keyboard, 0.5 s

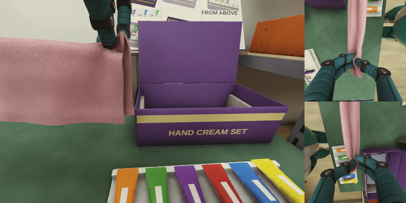R -50 -7 165, -4 100 1, 0 -1 100, 0, tips 0 -6 142, 12 9 145, -12 11 146. L -230 -7 160, 4 100 -2, -1 -2 -100, 0, tips 0 7 142, 12 -8 145, -12 -11 145. Base. Head 23 25. Camera 216, 0 42 91, 100 0 0

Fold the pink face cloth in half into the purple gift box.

R> d113 r1 w15 q1 L> d113 r1 w11
